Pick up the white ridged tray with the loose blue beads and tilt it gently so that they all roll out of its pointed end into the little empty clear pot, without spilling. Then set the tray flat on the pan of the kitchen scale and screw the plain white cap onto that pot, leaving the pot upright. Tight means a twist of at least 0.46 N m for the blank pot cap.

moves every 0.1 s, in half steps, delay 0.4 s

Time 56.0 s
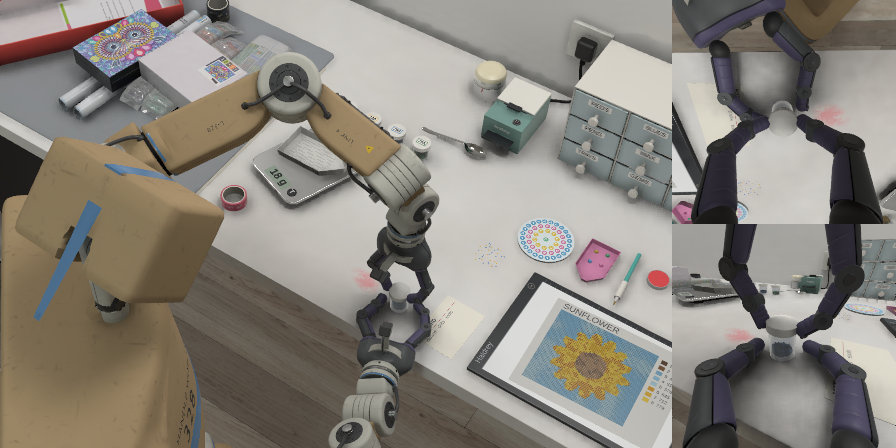C550 R532872516524512596597500476044t500469646i500530646e489849400 L532865518500600500416500554028t500521645i500477645e487772541

L496510498500500494500
hold
L496510498
hold
hold
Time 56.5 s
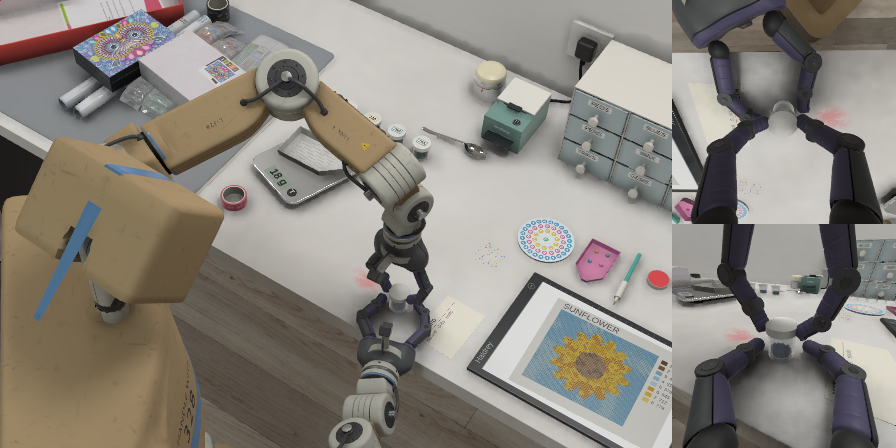C550 R532872516524512596597500476044t500469646i500530646e489850400 L532865518502600500416502554028t500521645i500477645e486773542

R497496500 L499508498501498507500t500482493i500528489
L502508499501498510500t500494498i500510497
R496498498 L502510499501500507500t500501500i500499500
L499508498t500501500i500498500
Li500498501
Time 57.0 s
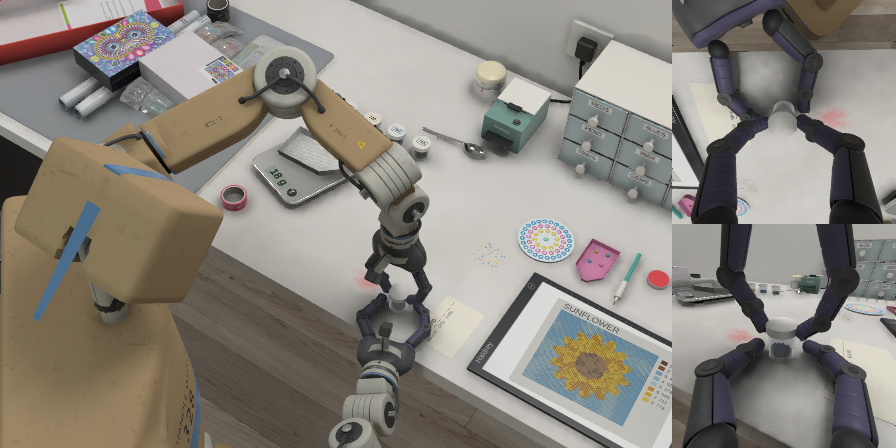C550 R532872516524512596597500476044t500469646i500530646e489849400 L532866518504600500416503554028t500521645i500476645e486773543

hold
hold
hold
hold
R499496498 Lt500502500i500499500
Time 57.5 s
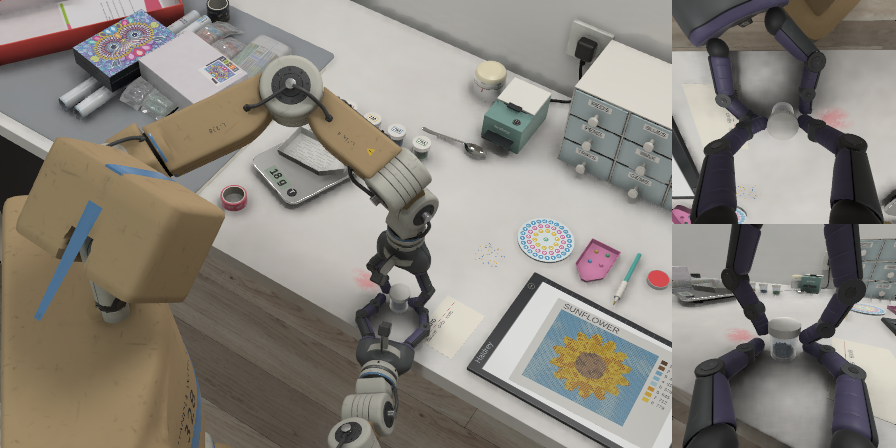C550 R532873516524512596597500476044t500469646i500530646e489850400 L532867518499600500416499554033t500524645i500474645e488774540

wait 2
Lt500503500
Lt500503501i500499501
Lt500503501
Lt500502501i500498501
Li500499500
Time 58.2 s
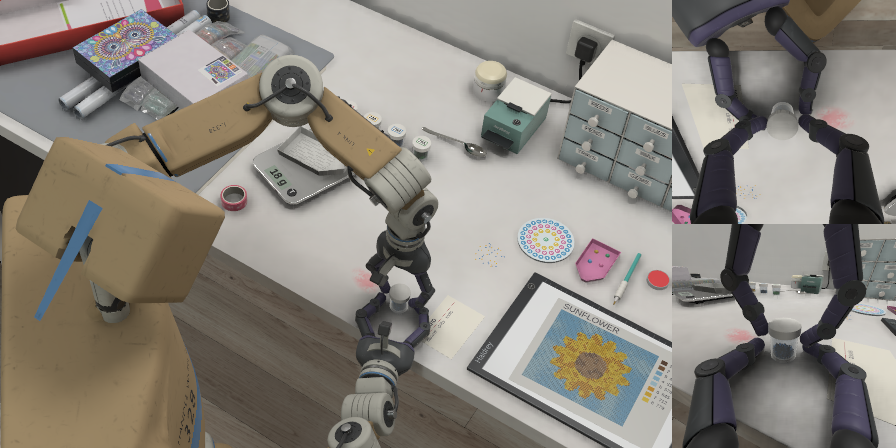C550 R532872516524512596597500476044t500469646i500530646e489850400 L532867518499600500416499554036t500526645i500473646e488774540

hold
L499496498500498500500
L499490498500484500500
L497482497500470500500
L496478498500462500500
L496480498500462500500
L499484498500462500500
L499488498500466500500
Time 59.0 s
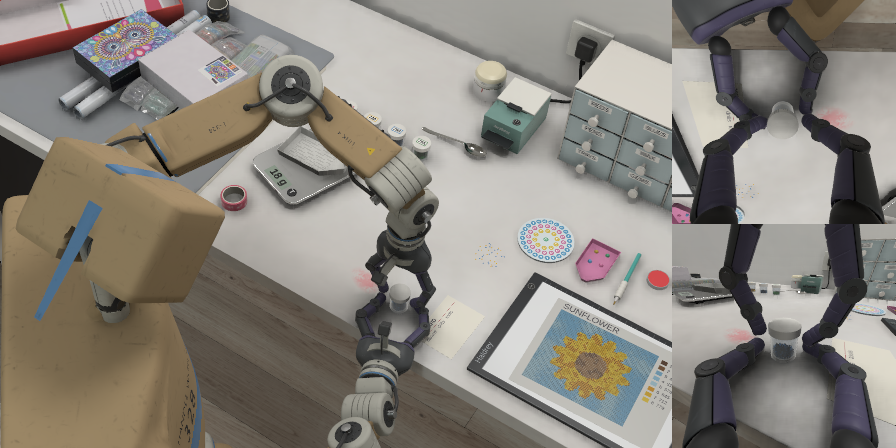C550 R532872516524512596597500476044t500469646i500530646e489850400 L532866518499600500413499549041t500529646i500471647e488774540

L497494497500478500500
hold
hold
L499496498
hold
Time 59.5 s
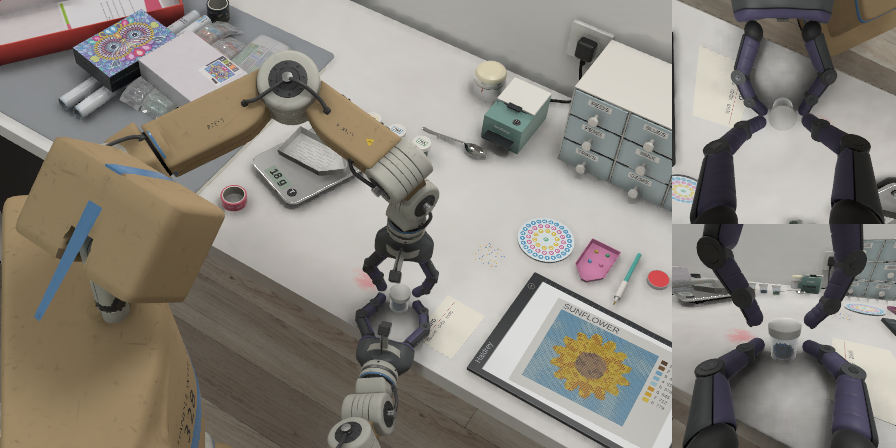C550 R532873516524512596597500476044t500469646i500530646e489850400 L532862518499600499401499517041t500529646i500471647e487774542

hold
L497490497502500499500t500495500i500505500
L499486496
L500488497502500499500t500495500i500505500
Lt500495500i500505500
Lt500495500i500505500
Lt500495500i500505500
